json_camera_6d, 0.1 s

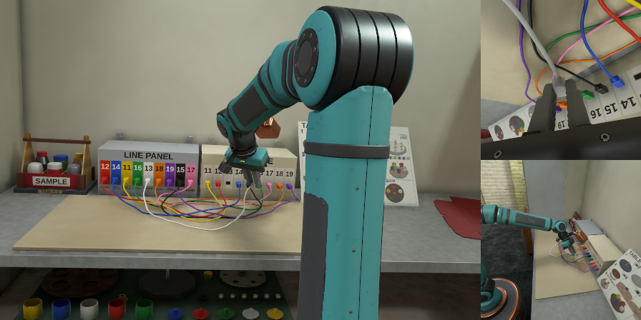R 39 64 1174, 21 72 66, -88 -14 45, 14. Camera 381, 6 -98 -19
{"arm": {"position": [0.039, 0.064, 1.174], "rotation": [-0.415, 0.675, -0.610, -0.884, -0.141, 0.446], "gripper": 0.014}}

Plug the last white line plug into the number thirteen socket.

{"arm": {"position": [0.002, 0.057, 1.212], "rotation": [-0.251, 0.704, -0.664, -0.963, -0.114, 0.244], "gripper": 0.000}}
